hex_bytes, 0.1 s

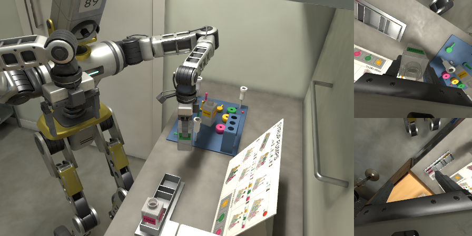R -237 516 650, 0 100 0, 75 0 67, 110. L 66 713 885, 5 100 -5, 8 5 100, 54. Base. Camera 920, 3 60 80, 100 -5 0

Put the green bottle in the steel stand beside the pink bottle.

8008008008008008000008516AB87581A7F386E8CD800800800
